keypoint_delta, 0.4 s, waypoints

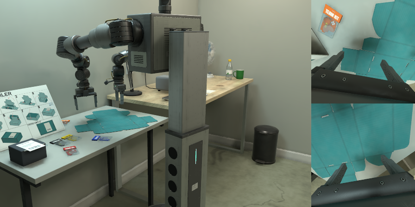R -251 454 1866, 1 100 0, -41 1 91, 102. L -443 453 1713, 5 100 2, 91 -5 41, 109. Base. Camera 568, 0 25 97, 100 0 0

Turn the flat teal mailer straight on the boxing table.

R499539498499502507503500499 L500540500495500499504500503 B500500500
